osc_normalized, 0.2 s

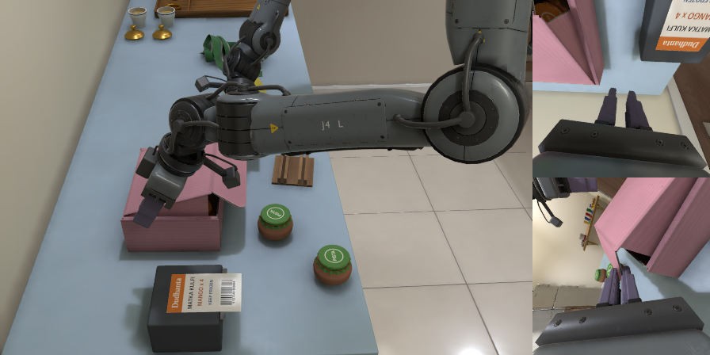R 341 4 105, -13 91 -38, 61 -23 -76, 9. L 432 285 162, 48 5 -87, -4 100 3, 20. Base. Camera 147 880 754, 12 -77 -63, -99 -16 1

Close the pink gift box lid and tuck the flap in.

[0.000, 0.000, 0.000, 0.000, 0.000, 0.000, 0.82, 0.000, 0.000, 0.000, 0.000, 0.000, 0.000, 0.58, 0.000, 0.000, 0.000]
